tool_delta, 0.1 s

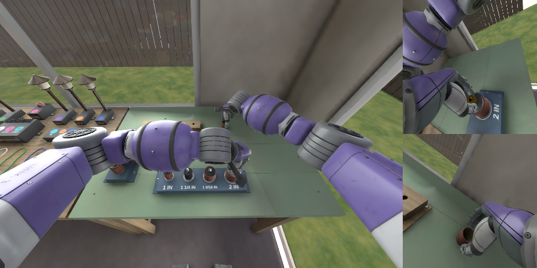R 128 488 529, 0 100 0, 0 0 100, 49, tips 15 15 124, 24 79 125, 6 79 125, -10 40 66. L 119 428 228, 0 100 0, -77 0 -64, 17, tips 16 -30 124, 24 -62 125, 5 -63 124, -10 -43 56. Base. Head 0 48. Camera 528, 0 74 67, 100 0 0

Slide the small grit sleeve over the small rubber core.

R500500504500500500499t500500500i500500500m500499500r500500500 L500500501500500500485t500489497i499505498m500505498r500500500 B500500500
